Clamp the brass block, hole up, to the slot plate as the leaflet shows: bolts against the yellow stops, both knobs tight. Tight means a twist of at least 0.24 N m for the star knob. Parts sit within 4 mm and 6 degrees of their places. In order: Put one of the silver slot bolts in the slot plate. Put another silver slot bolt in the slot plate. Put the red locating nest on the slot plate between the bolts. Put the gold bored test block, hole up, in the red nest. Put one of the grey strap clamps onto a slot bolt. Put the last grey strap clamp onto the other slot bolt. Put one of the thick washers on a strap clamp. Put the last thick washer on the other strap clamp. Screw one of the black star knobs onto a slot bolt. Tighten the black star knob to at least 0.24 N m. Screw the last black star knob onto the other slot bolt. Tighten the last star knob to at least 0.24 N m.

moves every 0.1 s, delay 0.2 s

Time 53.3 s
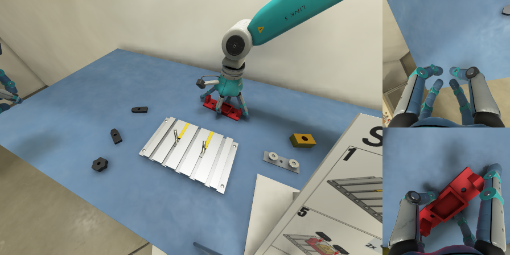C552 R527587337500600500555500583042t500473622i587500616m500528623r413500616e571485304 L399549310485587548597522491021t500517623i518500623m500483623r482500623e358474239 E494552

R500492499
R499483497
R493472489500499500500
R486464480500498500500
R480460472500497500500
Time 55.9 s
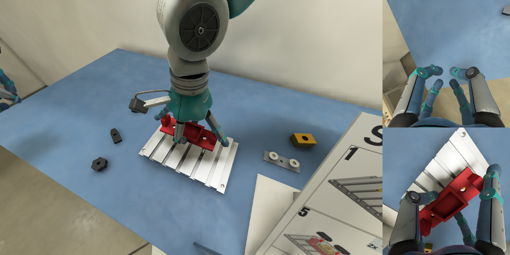C552 R499567296499600501541500591042t500473622i587500616m500528623r413500616e554465305 L399549310485587548597522491021t500517623i518500623m500483623r482500623e358474239 E494552

R500503499
R500503499
R500502500
R500500500
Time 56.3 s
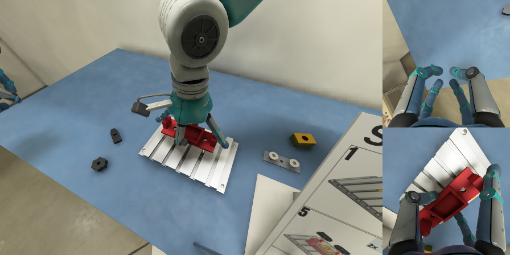C552 R499569296499600501541500591042t500473622i587500616m500528623r413500616e553467305 L399549310485587548597522491021t500517623i518500623m500483623r482500623e358474239 E494552

hold
hold
R500506499
R500514499
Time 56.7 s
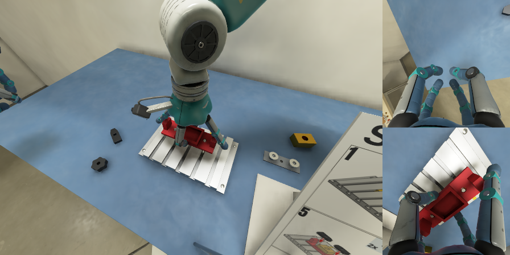C552 R499569296499600501541500591042t500473622i587500616m500528623r413500616e553467305 L399549310485587548597522491021t500517623i518500623m500483623r482500623e358474239 E494552

R501522499
R501525500
R501519499
R500510499
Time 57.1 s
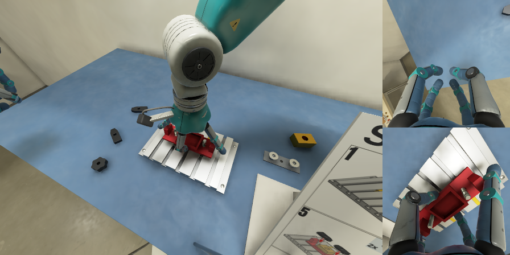C552 R499578296499600501541500591042t500473622i587500616m500528623r413500616e552474304 L399549310485587548597522491021t500517623i518500623m500483623r482500623e358474239 E494552

R500504500
hold
hold
Rt500513495i500500501m500481493r501500500
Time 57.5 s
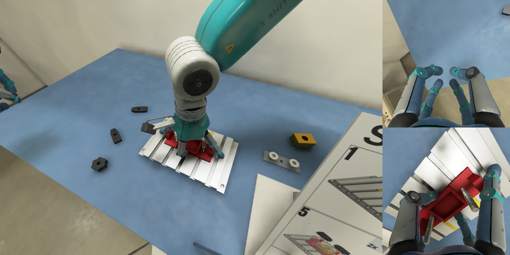C552 R499581296499600501540500591042t500473622i587500616m500528623r413500616e552477303 L399549310485587548597522491021t500517623i518500623m500483623r482500623e358474239 E494552

Rt500504499m500493498
Rt500499500i500500499m500501500r499500500
Rt500498500i501500500m500502500
Rt500497500i499500501m500503500
Rt500497500i499500501m500504500
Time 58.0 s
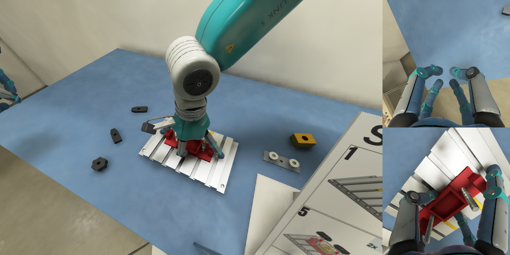C552 R499581296499600501541500591046t500470623i587500616m500530623r414500616e552477303 L399549310485587548597522491021t500517623i518500623m500483623r482500623e358474239 E494552

Rt500495500i504500497m500506500r495500497
Ri507500494m500507500r493500495
Ri508500494r493500495
Ri506500495m500505501
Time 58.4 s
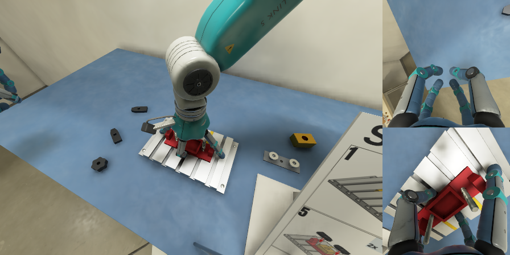C552 R499581296499600501541500591055t500465623i590500614m500534623r409500613e552477303 L399549310485587548597522491021t500517623i518500623m500483623r482500623e358474239 E494552

Ri504500497r496500497
hold
Ri502500498m500502501
Ri501500499r499500499
Rm500501500
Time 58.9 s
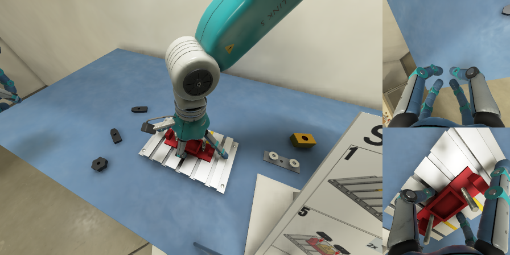C552 R499581296499600501541499591059t500464623i595500610m500537623r405500610e552476303 L399549310485587548597522491021t500517623i518500623m500483623r482500623e358474239 E494552

R500498499i502500499
R500492499m500500501
R500483499i501500499m500499500
R500468499m500498500e503475504
R500457500501501501500t500504500m500495499e508465505
R504459507505510505500m500494500e514465505
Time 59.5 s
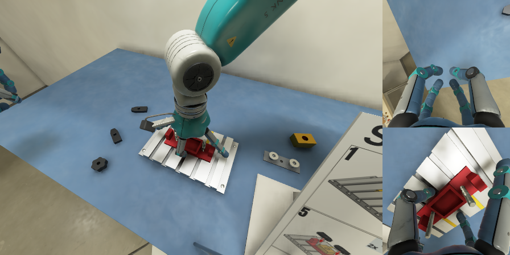C552 R499577296499600501541500591059t500464623i596500608m500537624r405500610e553471304 L399549310485587548597522491021t500517623i518500623m500483623r482500623e358474239 E494552

R510469514509520508500t500504500
R514478520511527511500t500504499i499500501m500494499r499500499
R516485522511529514500t500501500i500500499m500498500
R517489522510531515500i500500499r498500498
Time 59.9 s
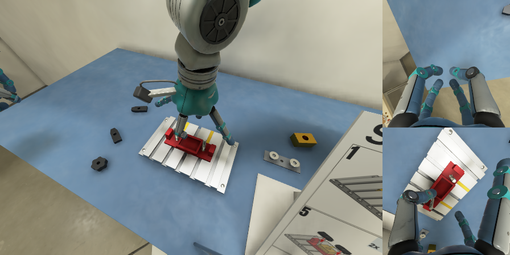C552 R501561301492599511558496582050t500469623i596500609m500532623r405500610e561458306 L399548310485587548597522491021t500517623i518500623m500483623r482500623e358474239 E494552

R520490520508532516500i501500499
R523492517506532516500
R526493515504532516500i500500501
R529494512501533515500i500500501
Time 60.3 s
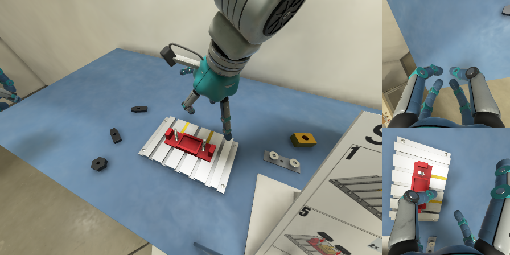C552 R509556311479593531588504547048t500469623i596500608m500530623r405500610e579463306 L399548310485587548597522491021t500517623i518500623m500483623r482500623e358474239 E494552

R531495509499533514500
R534497506498533514500e539514486
R537499504497533513500e538511484
R539501501494533512500
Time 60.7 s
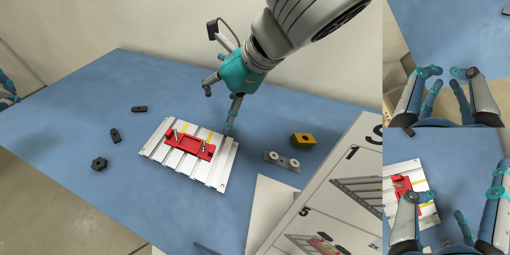C552 R521554316478588542597524500048t500469623i596500609m500531623r405500610e598471301 L399548310485587548597522491021t500517623i518500623m500483623r482500623e358474239 E494552

R541504497491533511500
R544507494489533510500i502500498
R546510491487532509500
R547512489485532507500e530498477
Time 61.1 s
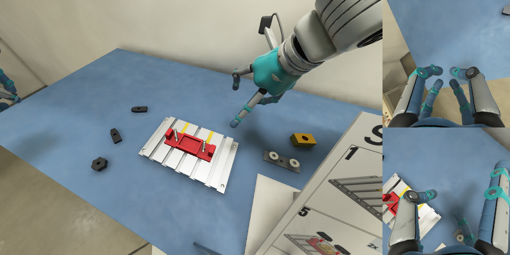C552 R538556317484589542580537452048t500469623i595500610m500531623r405500610e614475292 L399548310485587548597522491021t500517623i518500623m500483623r482500623e358474239 E494552

R547514487484531505500e526494479
R548516485483531503500e522495480
R547517484483531502500e520495481
R545516485483529500500
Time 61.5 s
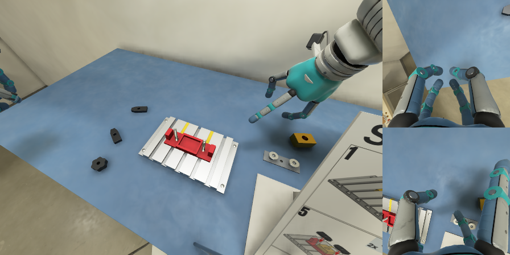C552 R558562312492596527544528415048t500469623i595500610m500531623r405500610e626473282 L399548310485587548597522491021t500517623i518500623m500483623r482500623e358474239 E494552

R541515485484525499500
R530511488488518498500
R519507492493512498500
R509503496496506499500
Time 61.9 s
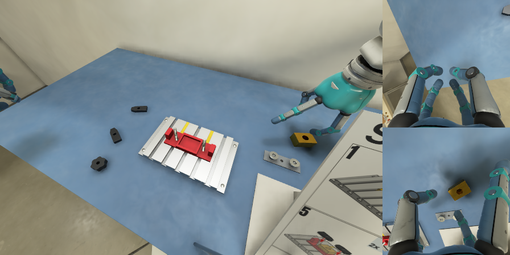C552 R577569305499600505506505400048t500469623i595500610m500531623r405500610e631472277 L399548310485587548597522491021t500517623i518500623m500483623r482500623e358474239 E494552

hold
R500499500
hold
R500500499m500499500r498500498
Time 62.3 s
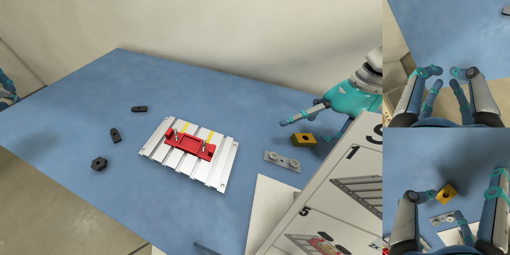C552 R581571303500600500498500400048t500469623i595500610m500531623r405500610e632472276 L399548310485587548597522491021t500517623i518500623m500483623r482500623e358474239 E494552

R499506499t500503499i501500499m500494498r499500499
R498513498t500501500m500499500r498500498
R498520498500501500500t500504499m500494498r499500499
R498524498t500499501i503500497m500502501r497500497
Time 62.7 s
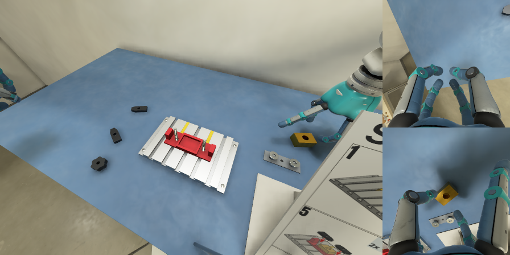C552 R580574303500600500498500400043t500471622i594500610m500527622r406500610e631474277 L399548310485587548597522491021t500517623i518500623m500483623r482500623e358474239 E494552

R499522499t500499501
R500516499
R500508499r498500498
hold
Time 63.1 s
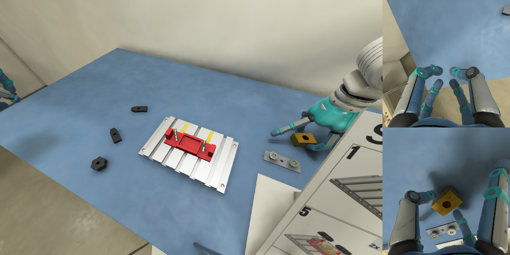C552 R580583303500600500498500400045t500470623i594500610m500529623r406500610e629481278 L399548310485587548597522491021t500517623i518500623m500483623r482500623e358474239 E494552

hold
Rt500505500i502500498m500496500
Rt500512500m500488500
Rt500510500m500490500
Rt500506498i501500499m500491497r498500498
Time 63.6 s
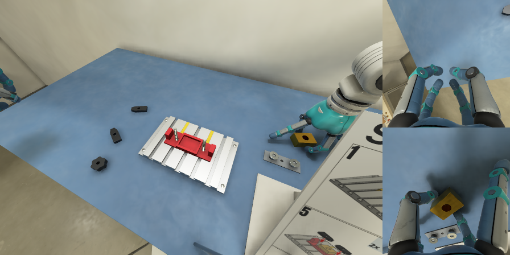C552 R580584303500600500498500400037t500475623i594500610m500526623r407500611e628482278 L399548310485587548597522491021t500517623i518500623m500483623r482500623e358474239 E494552

Rt500511494i499500500m500484492r501500500
Rt500517491i497500503m500475486r503500502
Rt500518491i495500504m500475486r504500503
Ri496500503r503500503
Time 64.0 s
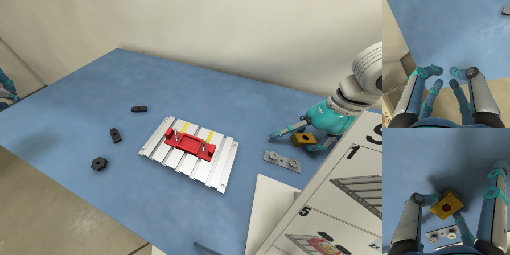C552 R580584303500600500498500400029t500479623i591500613m500521623r410500614e628482278 L399548310485587548597522491021t500517623i518500623m500483623r482500623e358474239 E494552

Ri496500503r502500501
Ri496500502r501500501
Ri497500502r502500501
Ri497500502r504500502
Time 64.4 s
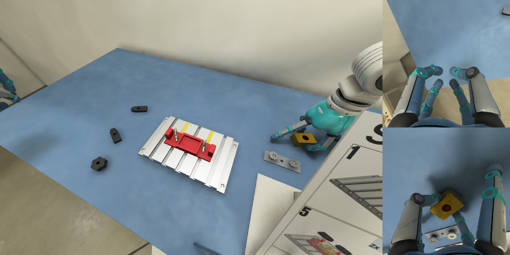C552 R580584303500600500498500400028t500479623i586500617m500521623r414500617e628482278 L399548310485587548597522491021t500517623i518500623m500483623r482500623e358474239 E494552

Ri495500503r503500502
Ri497500502r504500502
hold
Ri499500501
Ri499500500r503500501
Ri501500499r503500501
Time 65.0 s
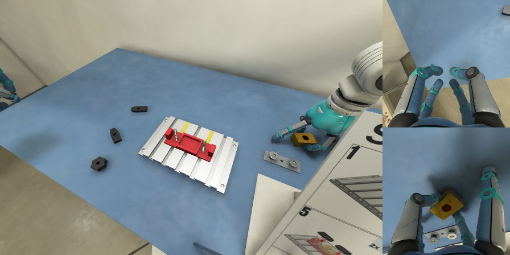C552 R580584303500600500498500400028t500479623i582500619m500521623r420500620e628482278 L399548310485587548597522491021t500517623i518500623m500483623r482500623e358474239 E494552

Ri502500498r503500501
R500493499
R499486499
R490478499501502500500e499488504
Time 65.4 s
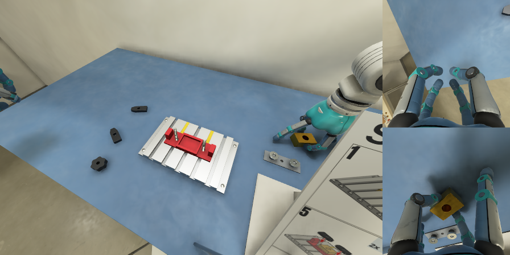C552 R580584303500600500498500400028t500479623i580500621m500521623r423500621e629481278 L399548310485587548597522491021t500517623i518500623m500483623r482500623e358474239 E494552

R475470498500504500500
R461466496500505500500
R454467496500506500500
R451470495500507500500
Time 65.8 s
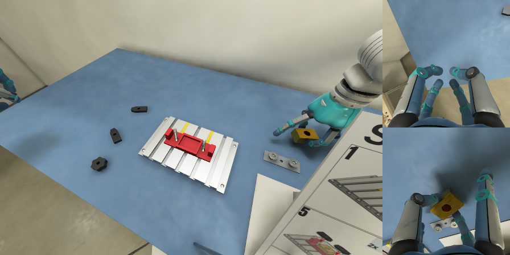C552 R573575302500600500494500400028t500479623i580500621m500521623r424500621e627477281 L399548310485587548597522491021t500517623i518500623m500483623r482500623e358474239 E494552

R449473495500507500500
R448477495500507500500e467505525
R446481495500507500500e461506526
R445485495500507500500e455508525
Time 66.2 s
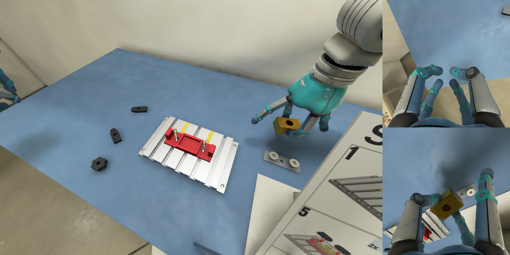C552 R552563300500600501484501401028t500479623i580500621m500521623r424500621e615479290 L399548310485587548597522491021t500517623i518500623m500483623r482500623e358474239 E494552

R444488495500508500500e452510522
R444492496500508500500e450511518
R444497495500508501500e448514513
R444503495500507501500e447517508
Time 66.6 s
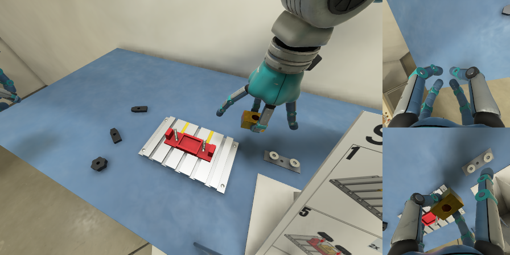C552 R528558298501600501473501404028t500479623i580500621m500521623r424500621e595483300 L399548310485587548597522491021t500517623i518500623m500483623r482500623e358474239 E494552

R445509495500507500500e446517504
R454515496500506500500
R470524497500504500500
R486526498
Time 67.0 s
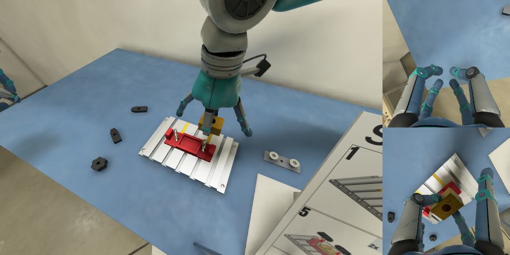C552 R504561297501600500462500407028t500479623i580500621m500521623r424500621e573490302 L399548310485587548597522491021t500517623i518500623m500483623r482500623e358474239 E494552

R496522499501501501500
R500513500
R500505499
hold
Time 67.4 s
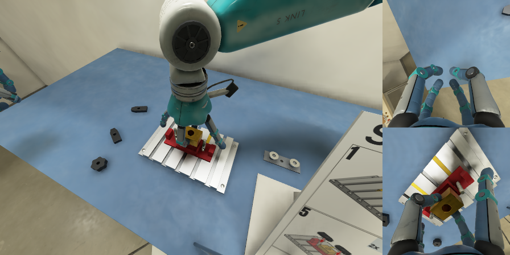C552 R499571296501600500459501409028t500479623i580500620m500521623r424500621e568496299 L399548310485587548597522491021t500517623i518500623m500483623r482500623e358474239 E494552

hold
hold
hold
R500498500499500499500
